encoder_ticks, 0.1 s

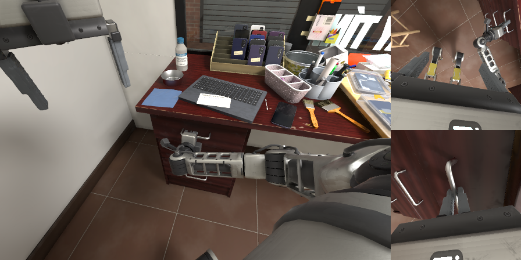R joints 31 29 -63 78 -28 -84 15, 538 -309 59, 66 -66 -36, 25 -25 93, 10. L joints 120 8 -91 81 119 -97 74, 403 -26 440, 0 0 -100, 0 -100 0, 110. Torso joints 273. Camera 110 -44 580, 61 -38 -69, -53 -85 0
2396,2374,1336,2939,1728,1098,2218,10,3409,2138,1009,2966,3398,941,2894,110,273

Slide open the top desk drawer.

2359,2361,1330,3024,1719,1019,2204,7,3410,2140,1009,2969,3398,942,2895,110,273
